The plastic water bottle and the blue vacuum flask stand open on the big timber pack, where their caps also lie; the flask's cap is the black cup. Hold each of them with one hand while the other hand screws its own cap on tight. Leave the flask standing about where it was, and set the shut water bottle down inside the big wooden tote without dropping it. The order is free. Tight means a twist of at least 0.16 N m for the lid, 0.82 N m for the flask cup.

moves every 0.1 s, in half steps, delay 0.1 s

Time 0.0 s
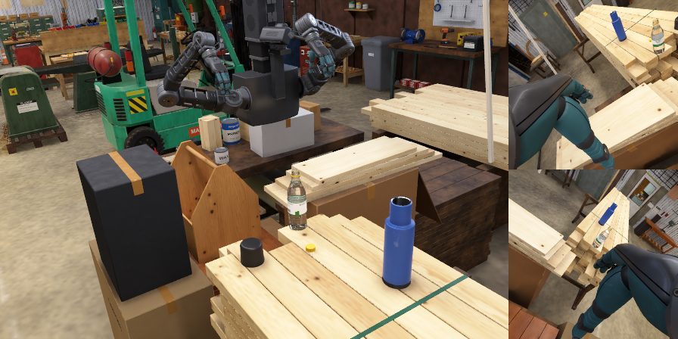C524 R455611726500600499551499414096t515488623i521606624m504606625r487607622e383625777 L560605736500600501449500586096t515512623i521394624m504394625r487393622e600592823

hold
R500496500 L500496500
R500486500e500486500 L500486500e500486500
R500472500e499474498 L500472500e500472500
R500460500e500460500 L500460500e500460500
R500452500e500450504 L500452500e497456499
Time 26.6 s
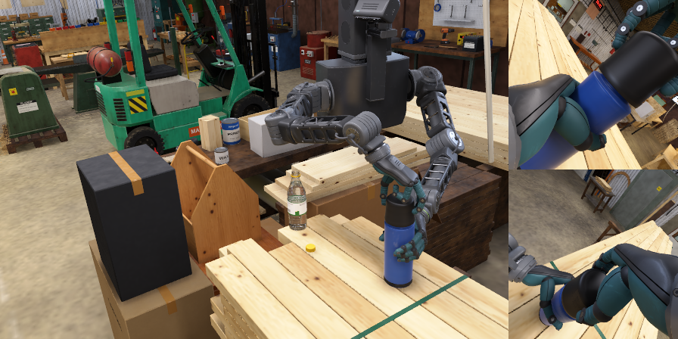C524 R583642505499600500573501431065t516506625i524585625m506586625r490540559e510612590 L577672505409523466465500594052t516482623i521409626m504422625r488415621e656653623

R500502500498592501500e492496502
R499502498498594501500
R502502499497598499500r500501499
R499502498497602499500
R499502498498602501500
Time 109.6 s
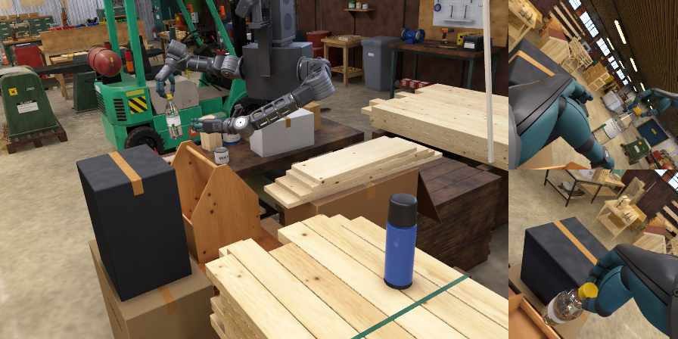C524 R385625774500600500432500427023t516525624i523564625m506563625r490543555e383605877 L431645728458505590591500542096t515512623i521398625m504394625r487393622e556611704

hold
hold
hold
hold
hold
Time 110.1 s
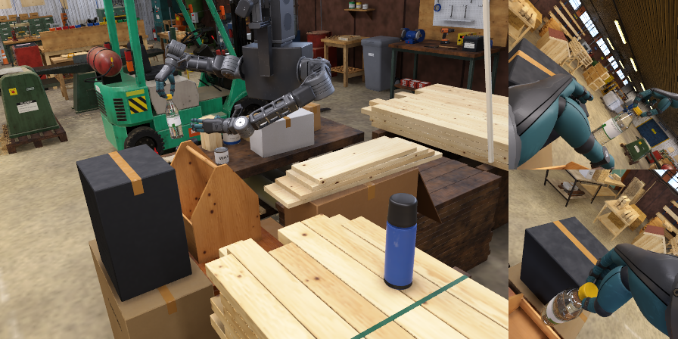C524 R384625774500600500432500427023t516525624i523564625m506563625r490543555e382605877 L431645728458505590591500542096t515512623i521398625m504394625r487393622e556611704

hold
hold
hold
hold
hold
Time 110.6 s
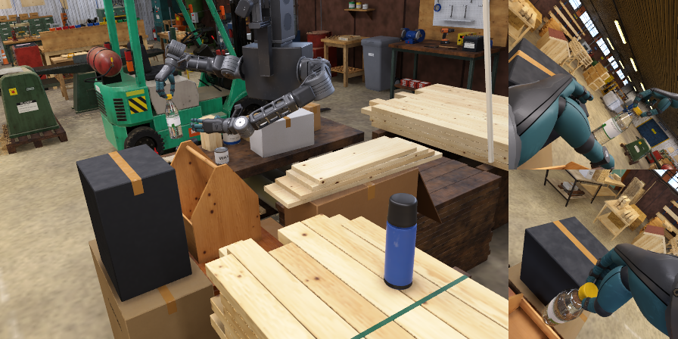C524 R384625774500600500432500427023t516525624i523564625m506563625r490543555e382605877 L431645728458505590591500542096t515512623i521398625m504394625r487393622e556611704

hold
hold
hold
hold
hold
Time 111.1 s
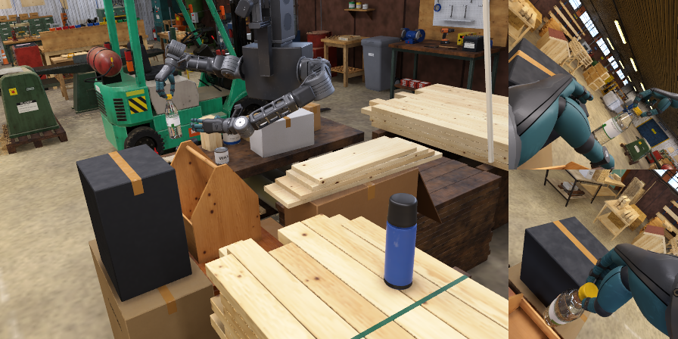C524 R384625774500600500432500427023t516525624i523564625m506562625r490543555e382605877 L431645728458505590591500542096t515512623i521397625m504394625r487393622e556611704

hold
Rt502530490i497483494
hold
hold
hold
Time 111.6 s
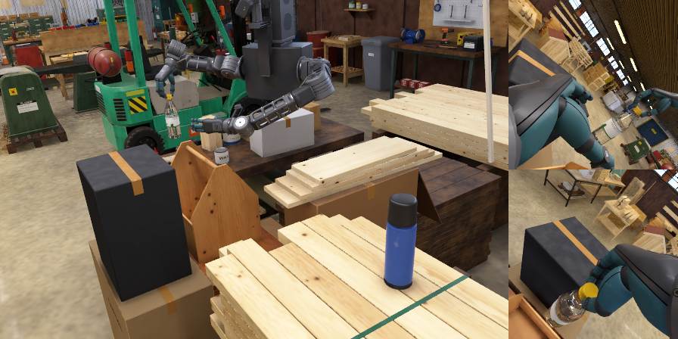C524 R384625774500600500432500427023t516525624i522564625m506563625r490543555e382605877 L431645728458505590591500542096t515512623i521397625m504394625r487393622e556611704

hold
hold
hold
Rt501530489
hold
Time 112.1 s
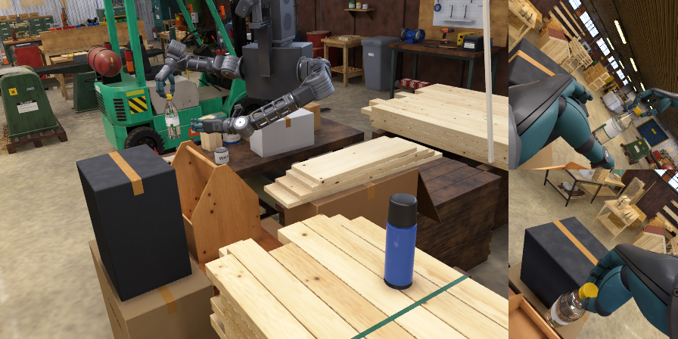C524 R384625774500600500432500427023t515525624i522564625m506563625r490543555e382605877 L431645728458505590591500542096t515512623i521397625m504394625r487393622e556611704

hold
hold
hold
hold
hold
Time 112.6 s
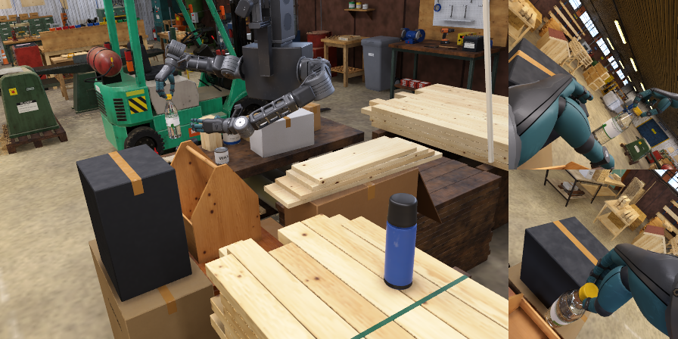C524 R384625774500600500432500427023t514526624i522564625m506563625r490543555e382605877 L431645728458505590591500542096t515512623i521397625m504394625r487393622e556611704

hold
hold
hold
hold
hold
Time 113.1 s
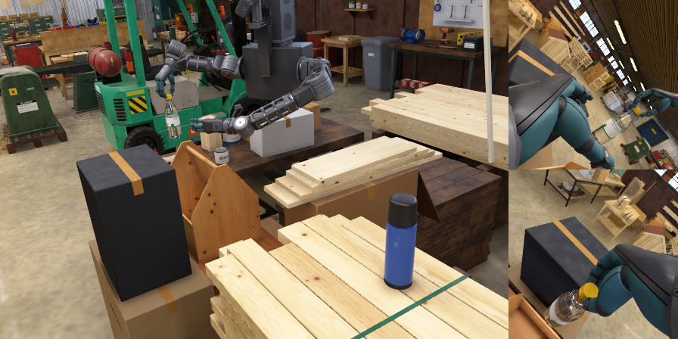C524 R384625774500600500432500427023t514526624i522564625m506563625r490543555e382605877 L431645728458505590591500542096t515512623i521397625m504394625r487393622e556611704

hold
hold
hold
hold
hold
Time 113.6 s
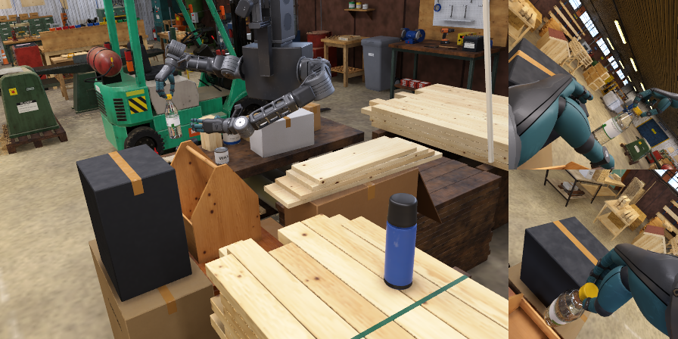C524 R384625774500600500432500427023t514526624i522564625m506563625r490543555e382605877 L431645728458505590591500542096t515512623i521396625m504394625r487393622e556611704

hold
hold
hold
hold
hold
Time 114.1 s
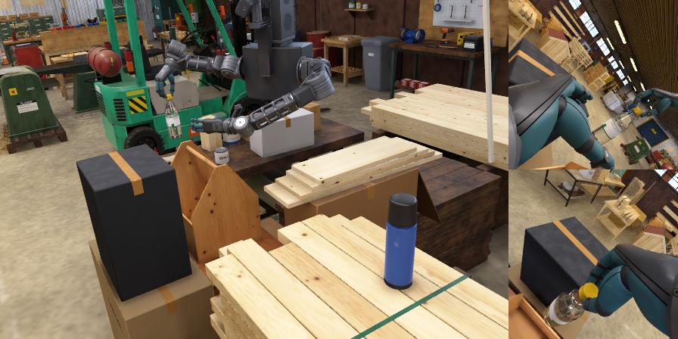C524 R384625774500600500432500427023t514526624i522564625m506563625r490543555e382605877 L431645728458505590591500542096t515512623i521396625m504394625r487393622e556611704

hold
hold
hold
hold
hold
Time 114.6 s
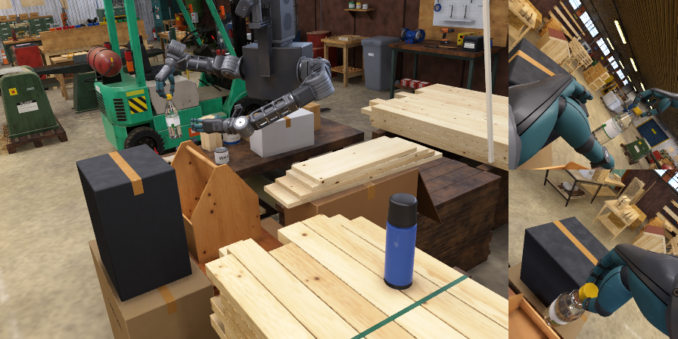C524 R384625774500600500432500427023t514526624i522564625m506563625r490543555e382605877 L431645728458505590591500542096t515512623i521396625m504394625r487393622e556611704

hold
hold
hold
hold
hold
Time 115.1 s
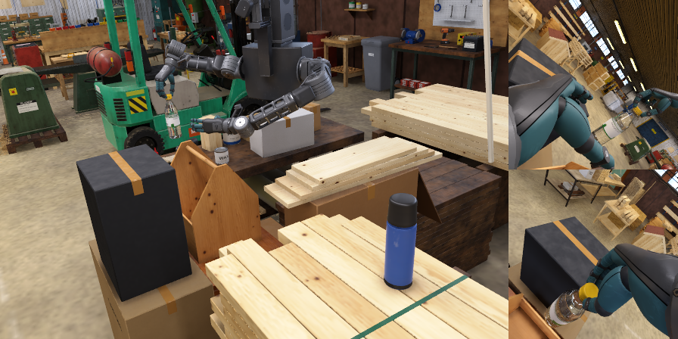C524 R384625774500600500432500427023t514526624i522564625m506563625r490543555e382605877 L431645728458505590591500542096t515512623i521396625m504394625r487393622e556611704

hold
hold
hold
hold
hold
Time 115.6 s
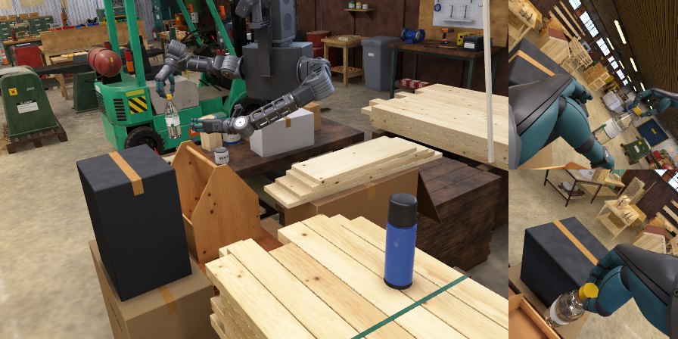C524 R384625774500600500432500427023t514526624i522564625m506563625r490543555e382605877 L431645728458505590591500542096t515512623i521396625m504394625r487393622e556611704

hold
hold
hold
hold
hold
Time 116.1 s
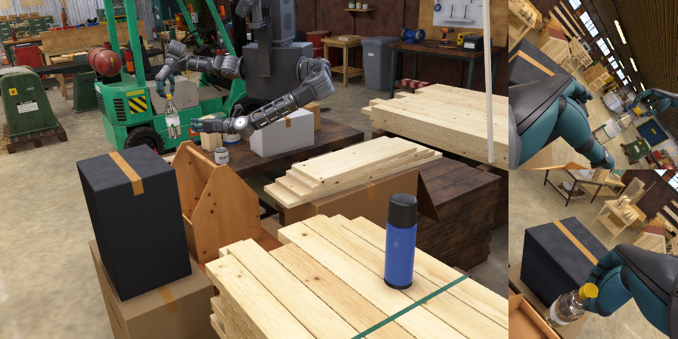C524 R384625774500600500432500427023t514526624i522564625m506563625r490543555e382605877 L431645728458505590591500542096t515512623i521396625m504394625r487393622e556611704

hold
hold
hold
hold
hold
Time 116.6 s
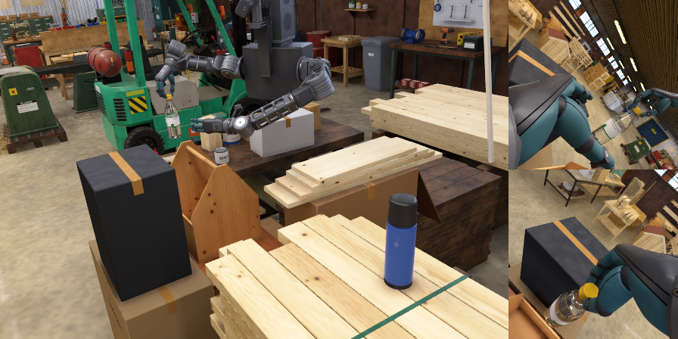C524 R384625774500600500432500427023t514526624i522564625m506563625r490543555e382605877 L431645728458505590591500542096t515512623i521396625m504394625r487393622e556611704

hold
hold
hold
hold
hold
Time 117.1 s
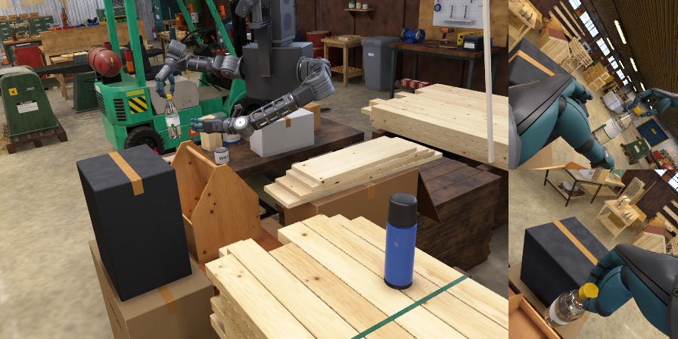C524 R384625774500600500432500427023t514526624i522564625m506563625r490543555e382605877 L431645728458505590591500542096t515512623i521396625m504394625r487393622e556611704

hold
hold
hold
hold
hold
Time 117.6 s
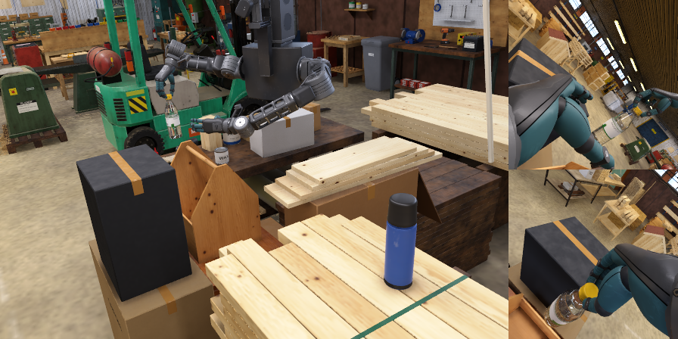C524 R384625774500600500432500427023t514526624i522564625m506563625r490543555e382605877 L431645728458505590591500542096t515512623i521396625m504394625r487393622e556611704

hold
hold
hold
hold
hold
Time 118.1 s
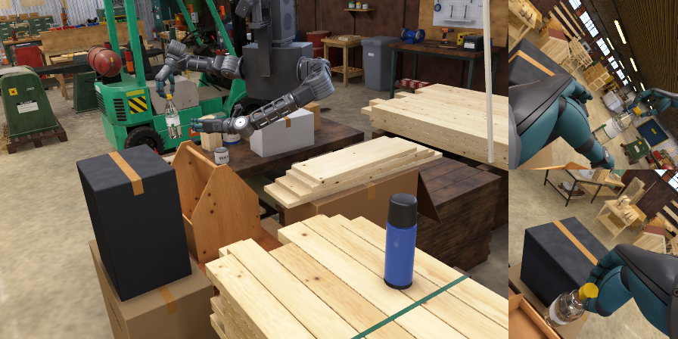C524 R384625774500600500432500427023t514526624i522564625m506563625r490543555e382605877 L431645728458505590591500542096t515512623i521396625m504394625r487393622e556611704

hold
hold
hold
hold
hold
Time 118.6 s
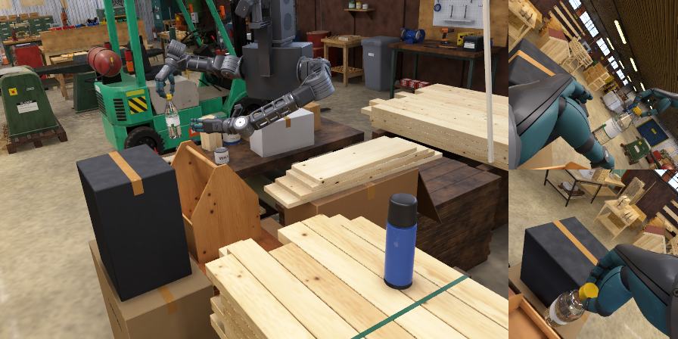C524 R384625774500600500432500427023t514526624i522564625m506563625r490543555e382605877 L431645728458505590591500542096t515512623i521396625m504394625r487393622e556611704

hold
hold
hold
hold
hold
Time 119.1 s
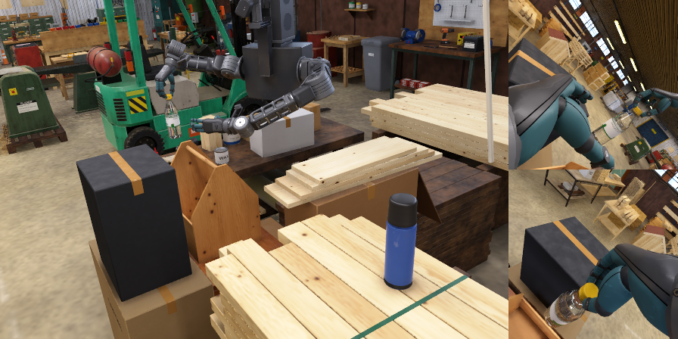C524 R384625774500600500432500427023t514526624i522564625m506563625r490543555e382605877 L431645728458505590591500542096t515512623i521396625m504394625r487393622e556611704

hold
hold
hold
hold
hold
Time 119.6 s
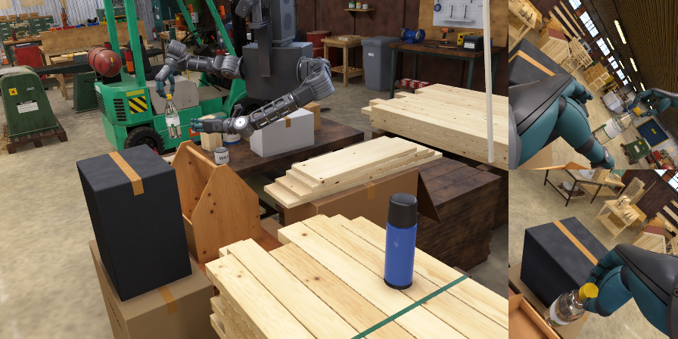C524 R384625774500600500432500427023t514526624i522564625m506563625r490543555e382605877 L431645728458505590591500542096t515512623i521396625m504394625r487393622e556611704

hold
hold
hold
hold
hold
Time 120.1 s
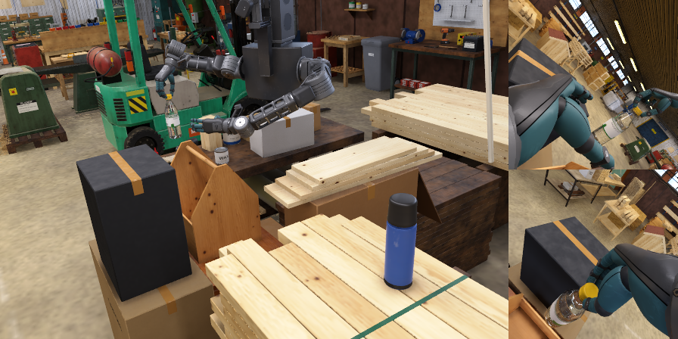C524 R384625774500600500432500427023t514526624i522564625m506563625r490543555e382605877 L431645728458505590591500542096t515512623i521396625m504394625r487393622e556611704

hold
hold
hold
hold
hold
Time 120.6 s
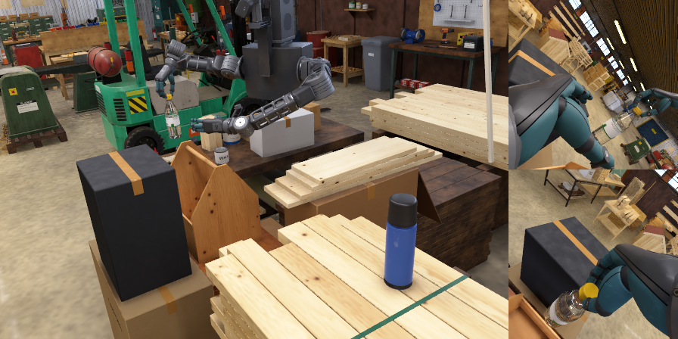C524 R384625774500600500432500427023t514526624i522564625m506563625r490543555e382605877 L431645728458505590591500542096t515512623i521396625m504394625r487393622e556611704

hold
hold
hold
hold
hold
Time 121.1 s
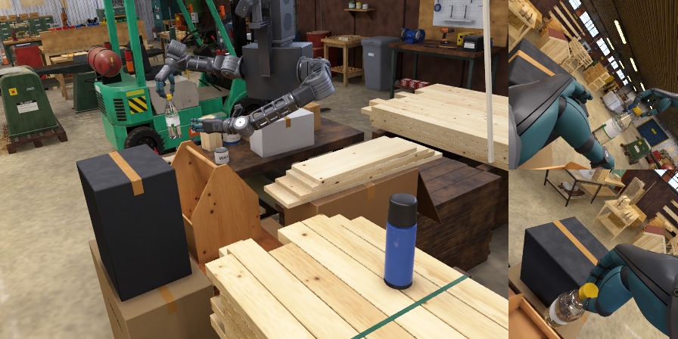C524 R384625774500600500432500427023t514526624i522564625m506563625r490543555e382605877 L431645728458505590591500542096t515512623i521396625m504394625r487393622e556611704

hold
hold
hold
hold
hold
